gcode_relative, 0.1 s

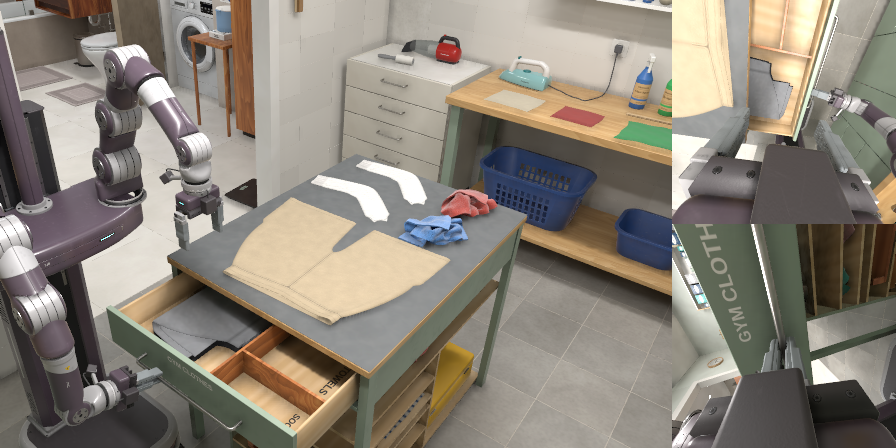R 384 1 736, 6 96 -26, 0 -26 -97, 10. L 434 152 1121, 0 0 -100, 0 -100 0, 94. Base. Camera 1400 -632 1911, -50 69 -52, 79 61 4

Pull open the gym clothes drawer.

T1 G91 G1 X0.0 Y-10.2 Z0.0 A0.0 B0.0 C0.0 S5.8
